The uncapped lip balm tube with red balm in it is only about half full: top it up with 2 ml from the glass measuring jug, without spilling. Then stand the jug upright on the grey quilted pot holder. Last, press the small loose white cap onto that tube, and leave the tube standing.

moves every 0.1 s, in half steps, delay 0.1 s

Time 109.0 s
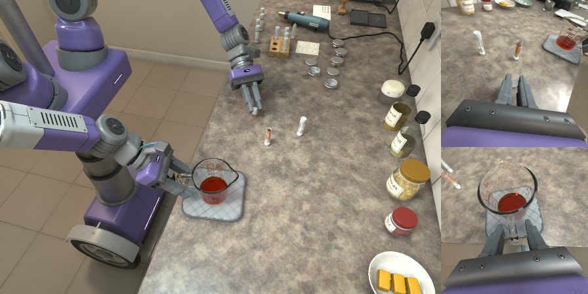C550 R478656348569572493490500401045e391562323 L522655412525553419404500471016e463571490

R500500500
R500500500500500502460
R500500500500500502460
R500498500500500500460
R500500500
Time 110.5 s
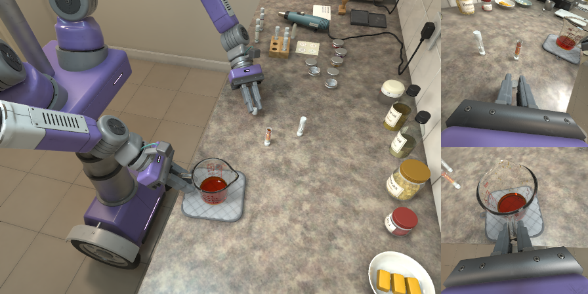C550 R478656348569572493490500401016e391562324 L522655412525553419404500471016e463571490

R501466494
R499472492
R499498490500500496500
R499522492
R500530496
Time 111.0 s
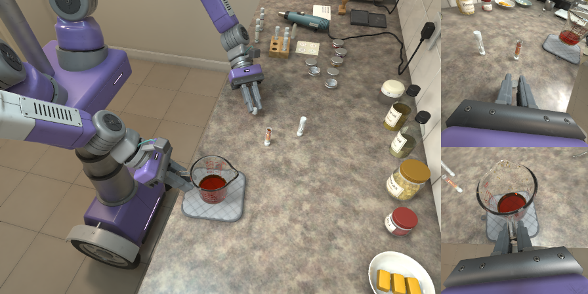C550 R477652346569572493490500401016e389557326 L522655412525553419404500471016e463571490

R502518498
R500508500
hold
hold
hold
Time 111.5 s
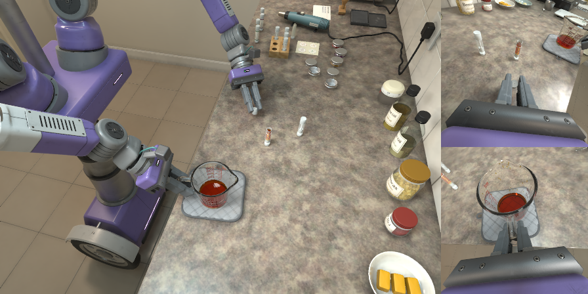C550 R478656345569572493490500401016e390562323 L522655412525553419404500471016e463571490

hold
R500502500500500500529
hold
hold
hold
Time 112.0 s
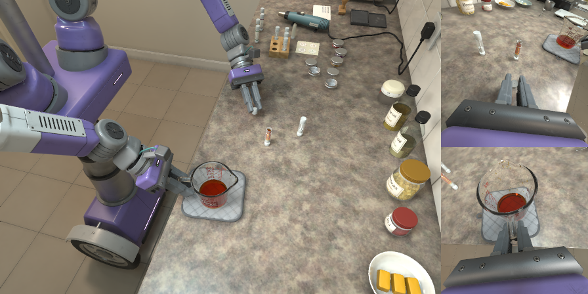C550 R478656345569572493490500401024e390562323 L522655412525553419404500471016e463571490

hold
hold
R498496500
R484480502
R468458504
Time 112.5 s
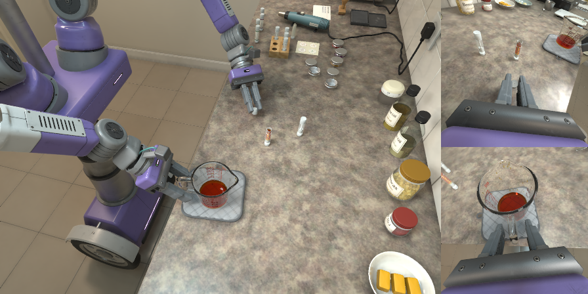C550 R477655346569572493490500401045e390562323 L522655412525553419404500471016e463571490

R461430507
R468412516500498498500
R505422544499490494500
R545444569501484490500
R570470580503480488500
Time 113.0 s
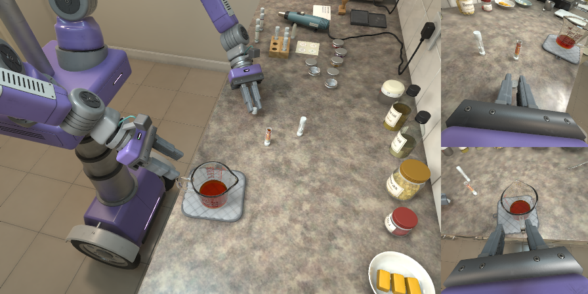C550 R473637352572570496494500400045e381545332 L522655412525553419404500471016e463571490

R580488581502478486500
R588504576502478484500
R593516567502480486500 L500500500
R594530559500480486500
R595538553500482486500
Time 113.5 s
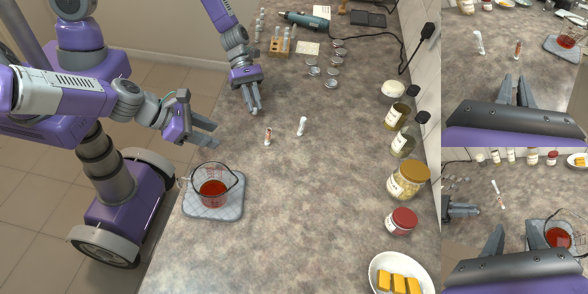C550 R496636373579560512514502401045e397556330 L522655412525553419404500471016e463571490

R594542547501482488500
R590542545501482488500
R575536537501486490500
R556528527501490492500
R530514512501494494500
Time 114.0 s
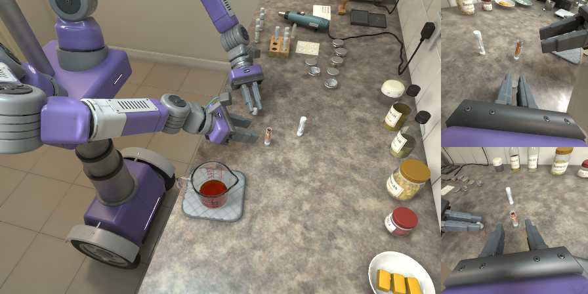C550 R519647385582552525529500404045e416578332 L522655412525553419404500471016e463571490

hold
R500500498
hold
hold
R506514501 L504488487504508500500
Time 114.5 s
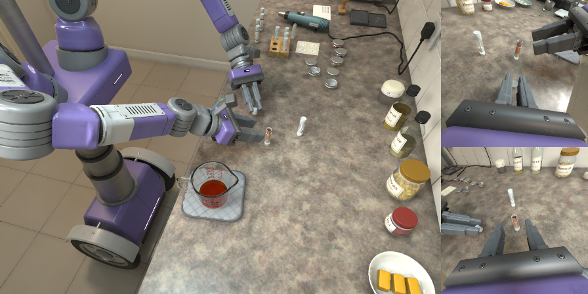C550 R521648386583550526530500405045e418583333 L522655412525553419404500471016e463571490

R514528502 L511474474508514501500
R525540505 L519458457512520501500
R531546506 L522450447514526500500
R529540509 L525452439514528500500
R527528507 L524464437514524500500
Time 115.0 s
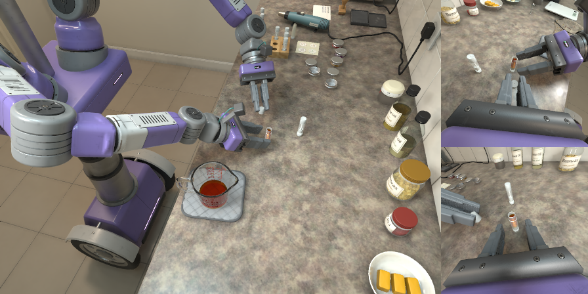C550 R527657387583550526530500405045e422591335 L526645402510560421401502488016e463567476

R523518505 L515488444510516501500
R517512506498500502500 L509508459504508500500
R509508505 L506512479
R504500501500500500500
R500500500
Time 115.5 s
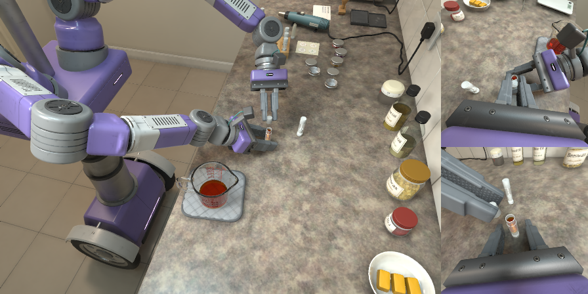C550 R531661389582551526530500405045e427595339 L529644392502565424400502499016e464575461

R500500498500500500460 L500498500500500500490
R500500500500500500460
R500498502500500500460
R500500500500500500465
R500500500
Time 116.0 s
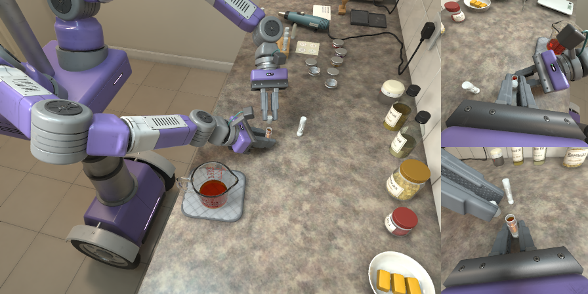C550 R531661389582551526530500405016e427595339 L529644392502565424400502499015e464575461

hold
hold
R500500500
hold
hold
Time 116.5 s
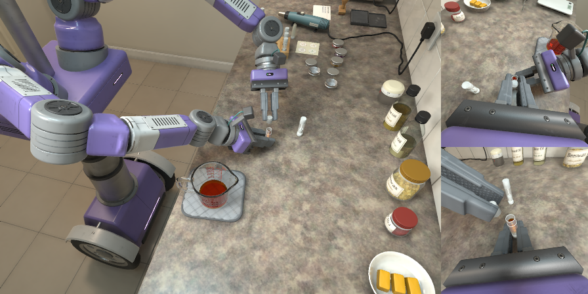C550 R531661389582550526530500405015e427595339 L529644392502565424400502499015e464575461

hold
L500502496494500499500
L499504490488500497500
L499504488483500496500
L499504488481500496500
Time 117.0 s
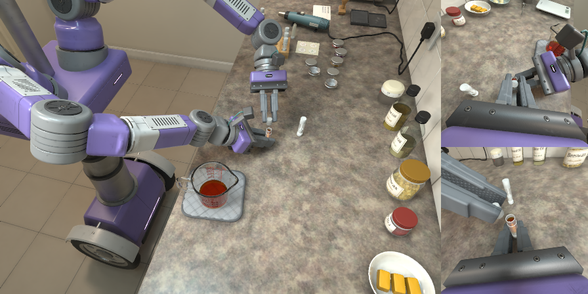C550 R531661389582550526530500405015e427595339 L529644390503560420400503499015e465576462

L497504488481500496500
L497504490483498496500
L500504496488498497500
L500504498494500499500
L502502498
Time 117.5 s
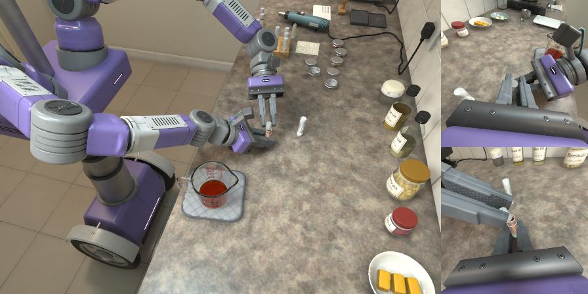C550 R531661389582550526530500405015e427595339 L529646388505549413400506497015e466580467

L501500492
L501502490
L501502490
L501502492504500501500
L501504494510500503500
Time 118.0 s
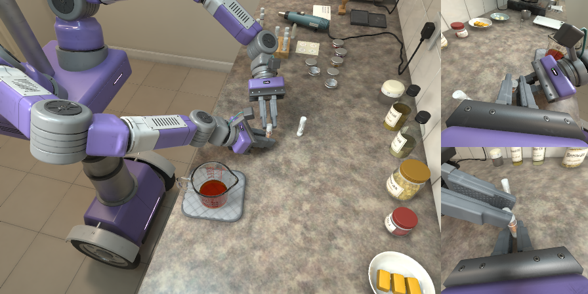C550 R531661388582551526530500405015e427595339 L529646386505549413400506498015e467581466

L501506496517500504500
L501510496521500504500
L500514496523498505500
L500518496523494505500
L500524496523486507500
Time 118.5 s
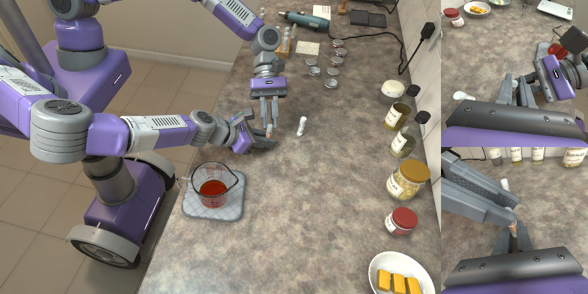C550 R531661388582551526530500405015e427595339 L529646386504564423400503497015e464577458

L500528498521476507500
L500532500517468506500
L500534500515464504500
L500536502513464504500
L500536500511468505500
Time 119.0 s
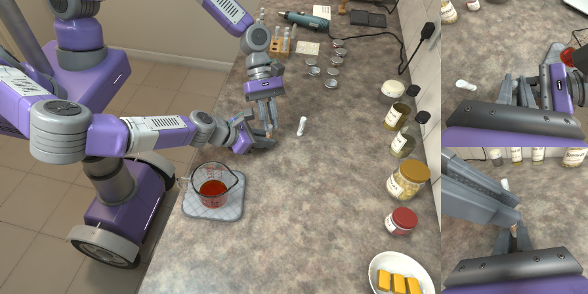C550 R531661388582550526530501405015e427595339 L530647386522572434405502470016e460567454

L500534500507480505500
L498534500504492503500
L498532500
hold
hold
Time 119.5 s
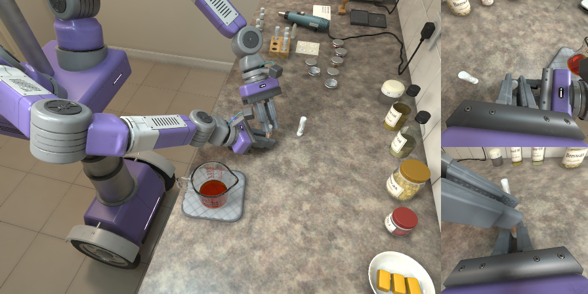C550 R531661388582551526530500405015e427595339 L530647386528573438408502461015e458564453

hold
hold
L498528500500512502500
L496528500496524502500
L496526500496530502500
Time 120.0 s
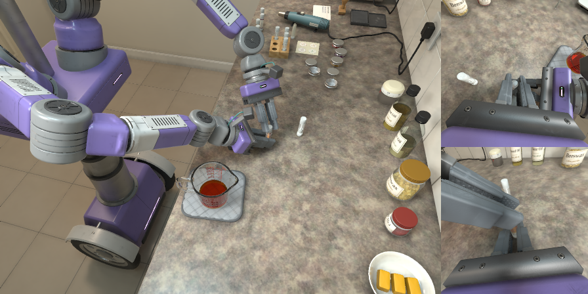C550 R531661388582551525530500404015e427595340 L530648386524573436406502467016e459565453

L496526500500532502500
L496526500502534502500
L496524500504532501500
L496524500504520501500
hold
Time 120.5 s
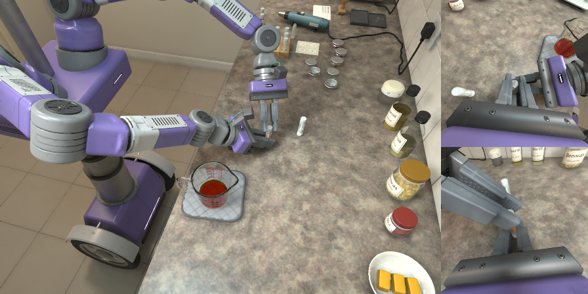C550 R531661388582551525530500404015e427595340 L529648386505572431400500493015e463576454

L498522502502502502500
hold
hold
hold
hold
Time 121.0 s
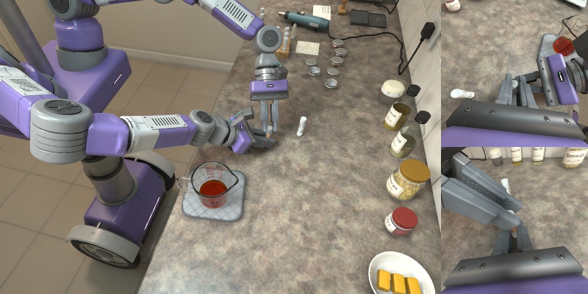C550 R531661388582551526530500405015e427595339 L529648386504572430400500495015e463578454

L499524504500500500500
L499528506
L497532506
L497536506
L497540506
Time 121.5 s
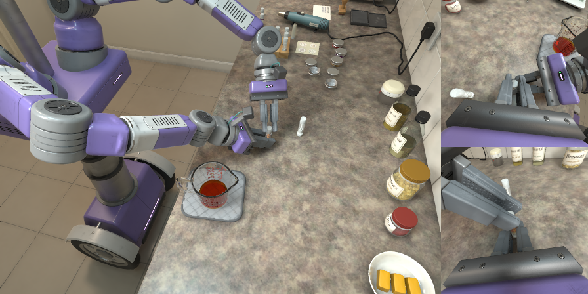C550 R531661388583550525530499405015e427595340 L529649386504570429400501495015e464578455

L497542506
L497542506
hold
hold
L497542506
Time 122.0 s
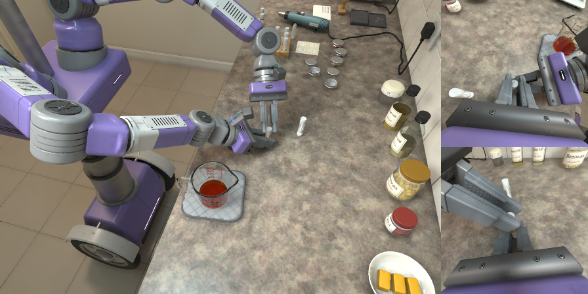C550 R531661388583550525530499405015e427595340 L529649386505570429400501495015e464578455

L497546506
hold
hold
hold
L497544506
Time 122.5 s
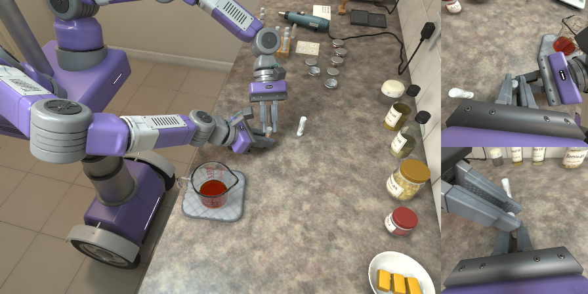C550 R531661388583550525530499405015e427595340 L529650386505569428400501495015e464579455

L497536504
L499524504
L500514504
L500504504504500501525
L500502502
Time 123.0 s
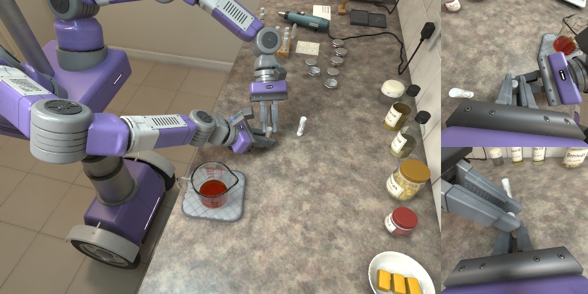C550 R531661389582551526530500405015e427595340 L529649386504571429400501495015e464578455

hold
hold
hold
hold
R504500498500500500525 L496502502
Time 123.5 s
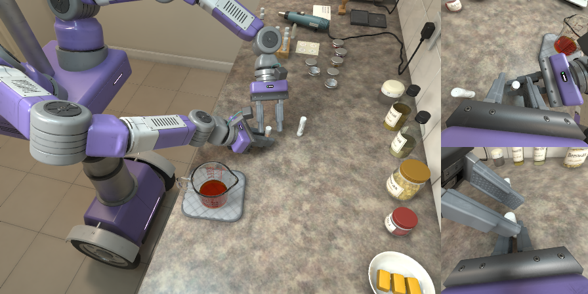C550 R531661389582550527531500405015e426595339 L530649386505571430400501495040e464578454

L496488513
L495468525
L499444540
L498428549
L497422555
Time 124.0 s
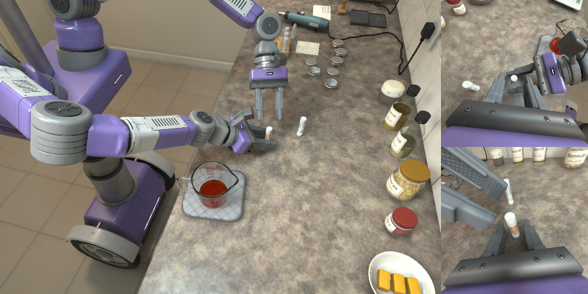C550 R531661389582550527531500405040e427595339 L529641392504571430400501495040e463571458

L496424553
L499440544
R496498499 L500458530
R483490494 L500478516
R467478490
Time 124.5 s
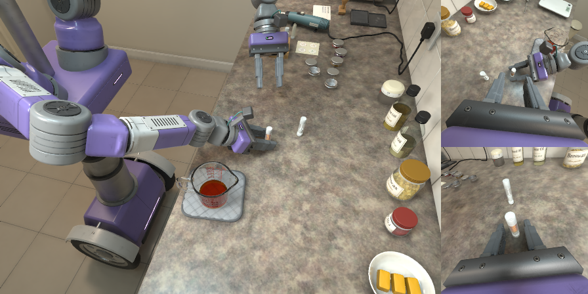C550 R530660388582550526531500405040e426595339 L528625404504571430400501495040e458559466

R450456484
R439436481
R445420482e455416477
R458414487e461410493
R471426491e468422502
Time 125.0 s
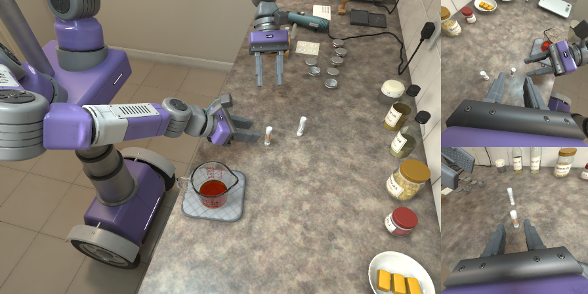C550 R516642384582550526530500405040e414576331 L528624404504571430400501495040e458559466

R479448494e476446503
R492472497
hold
hold
hold
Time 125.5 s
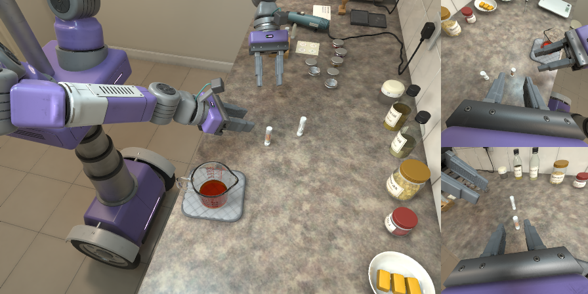C550 R514635383582550526530500405040e411569331 L528624404504571430400501495040e458558466

hold
hold
hold
L500500500
hold
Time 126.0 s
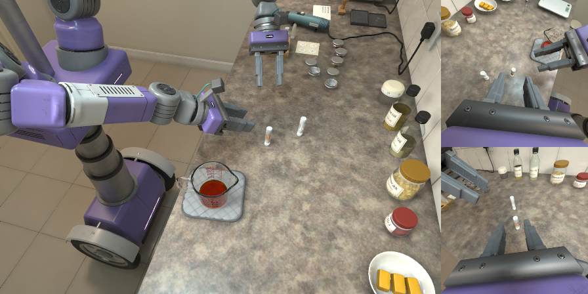C550 R514635383582550526531500405040e411569331 L528624404504571430400500495040e458558466

R498500500
hold
R500500500
hold
hold
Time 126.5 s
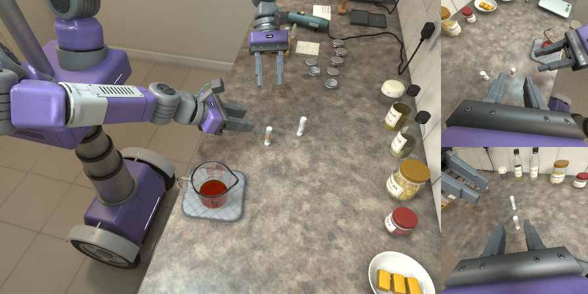C550 R513635383582550526531500405040e411569331 L528624404504571430400501495040e458558466

hold
hold
hold
hold
hold
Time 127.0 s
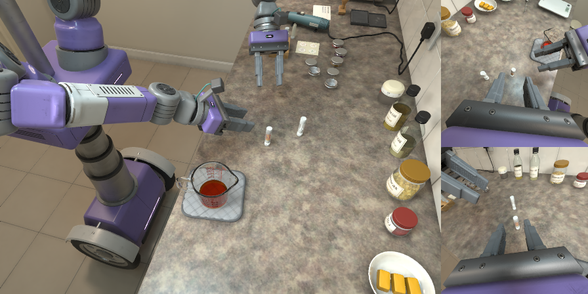C550 R514635383582550526531500405040e411569331 L528624404504571430400501495040e458558466

done
